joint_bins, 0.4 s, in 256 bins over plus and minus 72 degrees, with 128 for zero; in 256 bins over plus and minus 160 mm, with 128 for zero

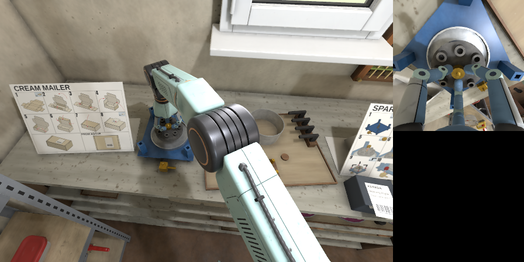R joints -47 62 45 -4 70 -166, 457 507 930, -1 0 -100, -82 -57 1, 26, tips 0 -21 146, 18 10 146, -19 11 145. Torso joints 302. Base. Camera 40 234 1545, 56 20 -81, 33 -94 0

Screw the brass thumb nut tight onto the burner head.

128 128 128 128 127 126 39 128 130 127 126 127 128 129 128 128 128 128 128 128
